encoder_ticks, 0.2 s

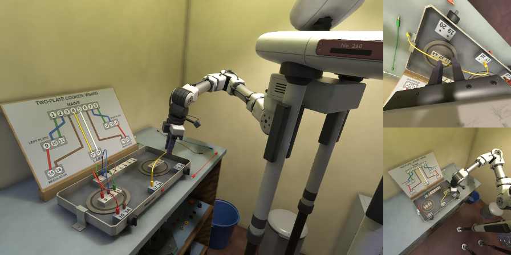R joints 12 104 -87 130 92 -80 42, 482 324 136, 13 13 -98, -97 23 -10, 22. Torso joints 673. Base. Camera -227 710 539, 77 -53 -35, -54 -84 9
2184,3228,1056,3529,3094,1132,2531,22,673,0,0,2048

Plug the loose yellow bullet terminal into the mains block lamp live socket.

2260,3203,1064,3510,3123,1131,2227,23,673,0,0,2048
